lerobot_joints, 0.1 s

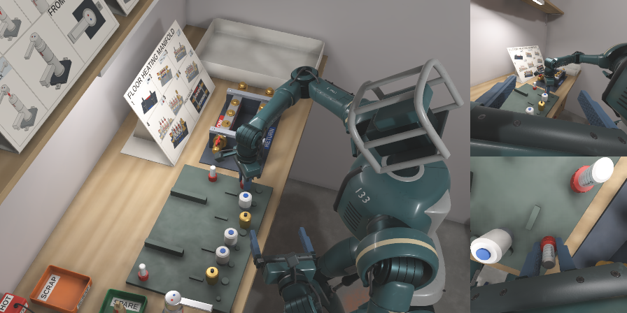R joints 69 56 -79 116 -103 90 34, 398 -229 832, 0 0 -100, 43 -90 0, 25. L joints 11 38 22 137 -64 72 -32, 322 160 1113, 23 -97 -7, -97 -22 -12, 110. Torso joints 336. Base. Camera 431 953 2241, 0 -68 -74, -100 -5 4
{"right_j1.pos": 69.3, "right_j2.pos": 56.3, "right_j3.pos": -79.0, "right_j4.pos": 116.5, "right_j5.pos": -103.1, "right_j6.pos": 89.6, "right_j7.pos": 33.9, "right_grip.pos": 23, "left_j1.pos": 11.4, "left_j2.pos": 38.1, "left_j3.pos": 21.5, "left_j4.pos": 137.2, "left_j5.pos": -63.7, "left_j6.pos": 72.5, "left_j7.pos": -31.8, "left_grip.pos": 100, "t1.pos": 335.6, "forward.pos": 0.0, "left.pos": 0.0, "turn_left.pos": 0.0}

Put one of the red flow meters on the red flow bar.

{"right_j1.pos": 70.0, "right_j2.pos": 56.4, "right_j3.pos": -78.5, "right_j4.pos": 116.8, "right_j5.pos": -102.3, "right_j6.pos": 90.3, "right_j7.pos": 33.0, "right_grip.pos": 0, "left_j1.pos": 11.4, "left_j2.pos": 38.1, "left_j3.pos": 21.6, "left_j4.pos": 137.2, "left_j5.pos": -63.6, "left_j6.pos": 72.5, "left_j7.pos": -31.9, "left_grip.pos": 100, "t1.pos": 335.7, "forward.pos": 0.0, "left.pos": 0.0, "turn_left.pos": 0.0}
